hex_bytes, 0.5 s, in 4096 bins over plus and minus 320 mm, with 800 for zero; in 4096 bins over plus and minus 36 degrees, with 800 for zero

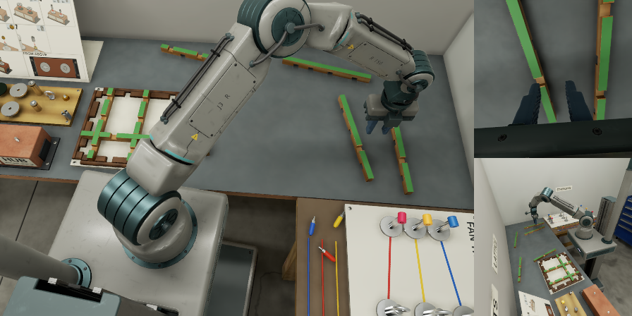R 357 817 504, 0 100 0, 100 0 -2, 31. Base. Camera 1762, -1 89 46, 100 2 0

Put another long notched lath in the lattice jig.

7849D8881800800800B7D800800800
